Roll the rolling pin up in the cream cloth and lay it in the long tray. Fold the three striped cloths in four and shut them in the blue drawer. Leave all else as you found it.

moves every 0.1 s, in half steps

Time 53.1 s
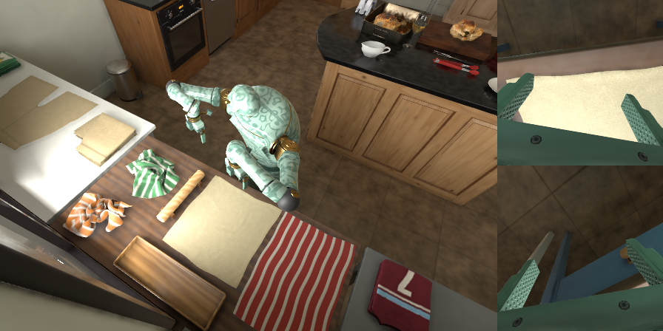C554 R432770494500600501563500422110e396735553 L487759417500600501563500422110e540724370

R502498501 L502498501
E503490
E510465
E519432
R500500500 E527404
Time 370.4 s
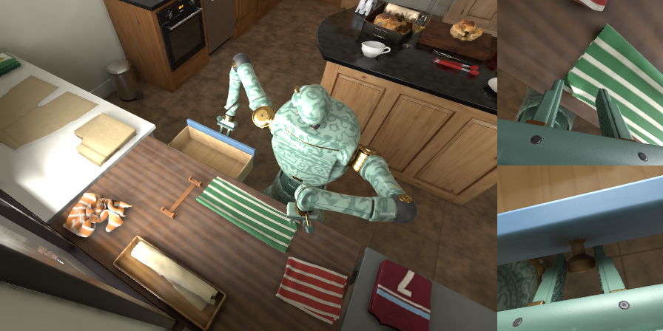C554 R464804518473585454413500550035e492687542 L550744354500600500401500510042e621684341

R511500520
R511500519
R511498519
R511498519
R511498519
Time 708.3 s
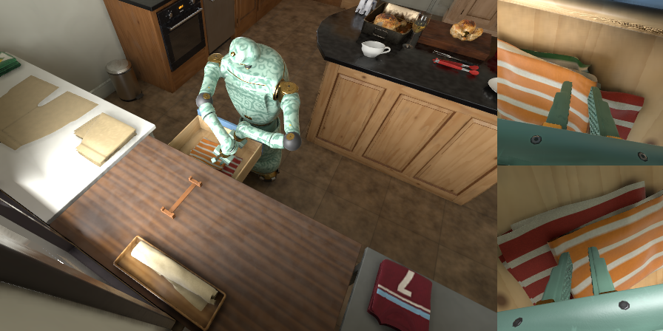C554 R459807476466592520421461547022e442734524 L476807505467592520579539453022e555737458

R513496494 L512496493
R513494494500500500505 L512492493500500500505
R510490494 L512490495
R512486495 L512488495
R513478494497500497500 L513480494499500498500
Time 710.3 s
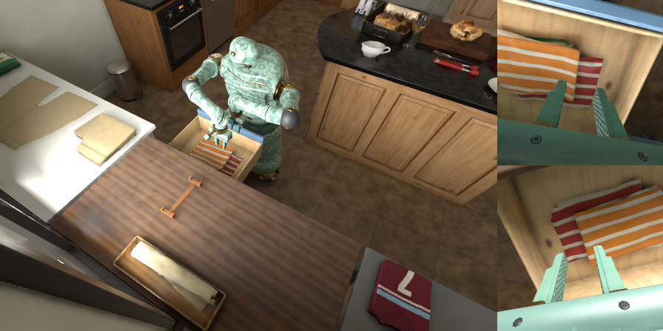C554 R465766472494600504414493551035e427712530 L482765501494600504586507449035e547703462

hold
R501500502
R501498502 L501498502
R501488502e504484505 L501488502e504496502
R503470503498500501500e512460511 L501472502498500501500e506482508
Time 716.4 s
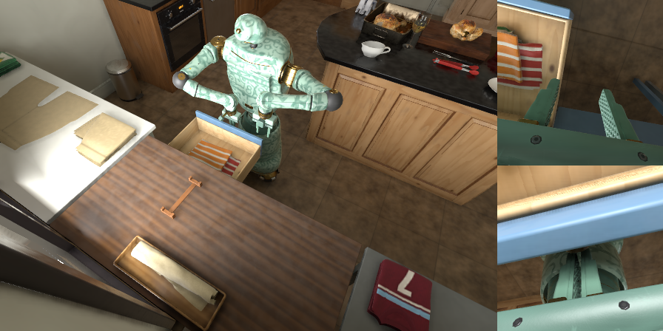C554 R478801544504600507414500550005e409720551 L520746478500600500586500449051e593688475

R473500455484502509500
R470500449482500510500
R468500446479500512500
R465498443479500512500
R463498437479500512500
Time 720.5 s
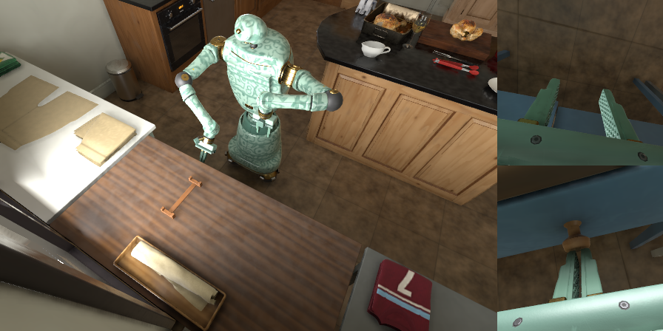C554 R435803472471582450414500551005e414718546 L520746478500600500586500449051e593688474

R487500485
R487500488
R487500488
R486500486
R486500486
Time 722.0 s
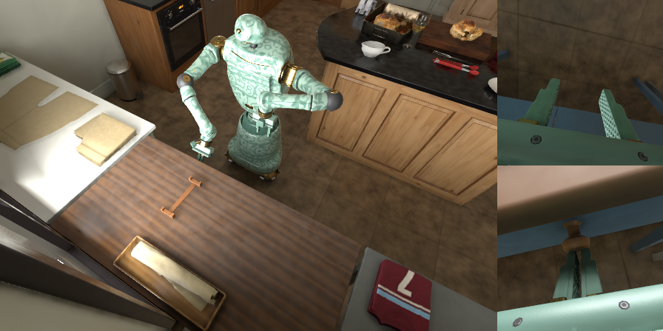C554 R432803466471582451414501551005e416720545 L520746478500600500586500449051e593688475

R497500500498500501500
hold
hold
hold
hold
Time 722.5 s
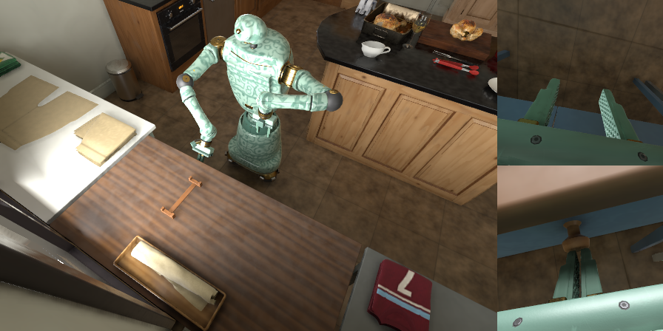C554 R432803466471582450414500551005e415720545 L520746478500600500586500449051e593688474

R506498516498502501500
R515496534500502503504
R528494552
R536490561503500500511
R535480567507500496500
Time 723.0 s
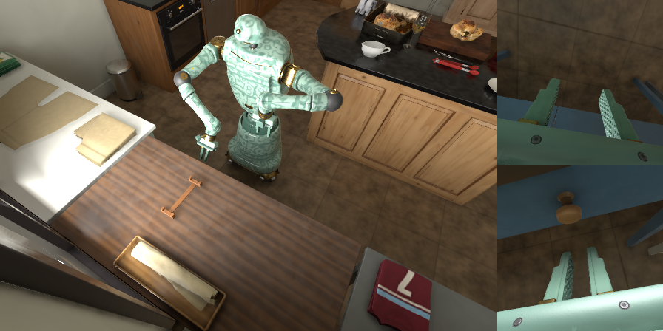C554 R438801477470582452414499551019e412717547 L520746477500600500586500449051e593688474

R529472569512500493511e479462512
R524464566514500491500e478456514
R518458565512502493512
R513454565512502493500
R509452563514500491508
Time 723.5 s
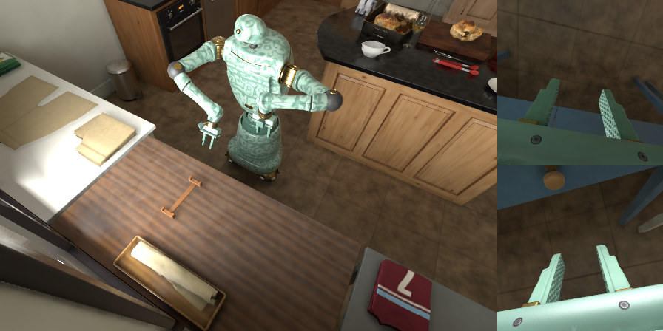C554 R443791495476589461414500552050e406706552 L520746477500600500586500449051e593688474

R503452563516500491500
R495452562516500491505
R487452563516500491500
R480456564515500490505
R475458563514500491500
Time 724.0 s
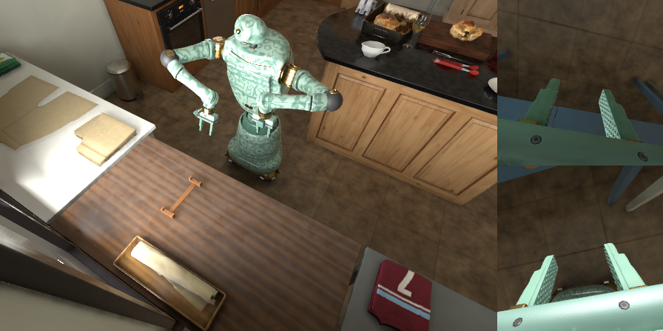C554 R439779511484595473414500551060e396696563 L520746477500600500586500449051e593688474

R469458560515500493504e469466557
R467460557515500493500e471466561
R462462558512500493505e470468573
R457462554512500493500
R454464551512500493500
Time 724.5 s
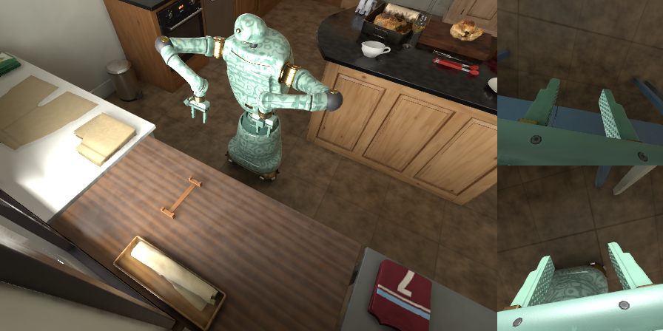C554 R429768526490598483414500551069e388688581 L520746478500600500586500449051e593687475

R463474539510500494500
R475482523
R486490512503500500500
R497496505503500500500
hold
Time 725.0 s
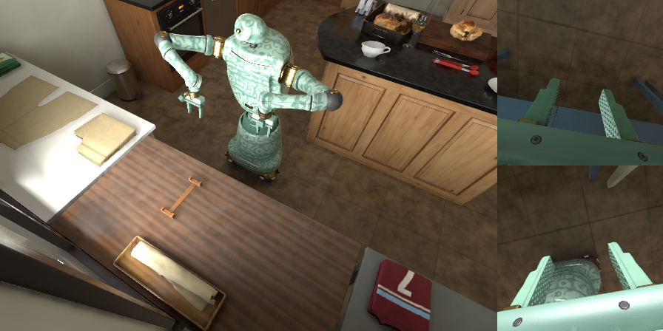C554 R425765531492599488414500551069e386686590 L520746478500600500586500449051e593687475

hold
E502498
E513481
E534452
E556420
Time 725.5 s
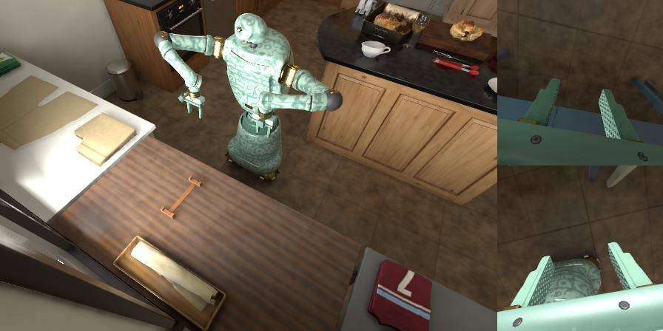C554 R425765531492599488414500551069e386686590 L520746478500600500586500449051e593687475

E571398
E572396
E559415
hold
hold
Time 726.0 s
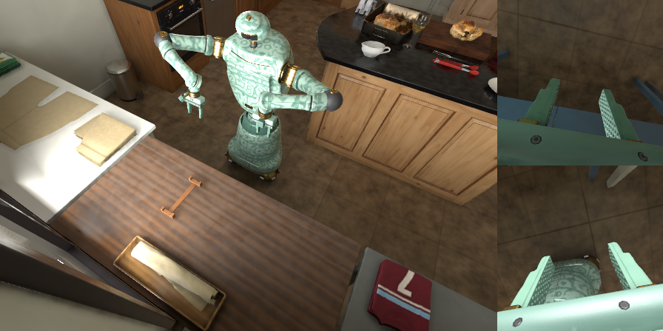C554 R425765531492599488414500551069e386686590 L520746478500600500586500449051e593687475

hold
hold
hold
hold
hold
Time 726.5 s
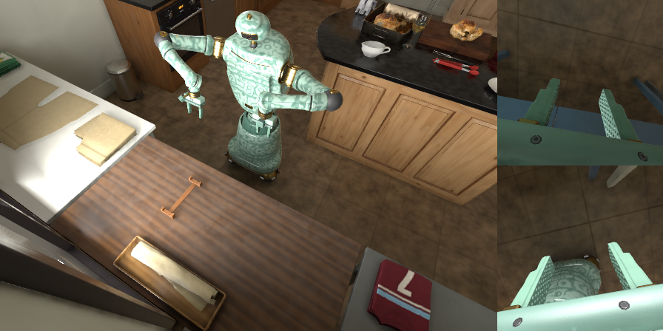C554 R425765531492599488414500551069e386686590 L520746478500600500586500449051e593687475

hold
hold
hold
hold
hold
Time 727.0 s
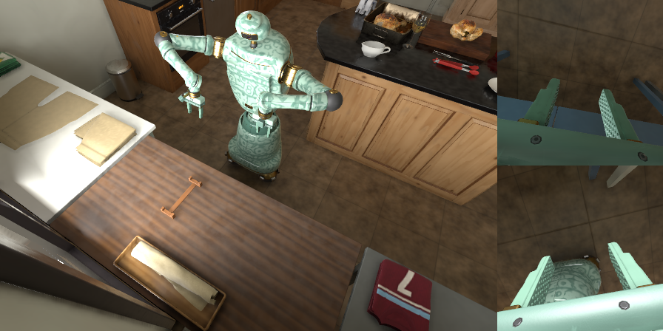C554 R425765531492599488414500551069e386686590 L520746478500600500586500449051e593687475

done
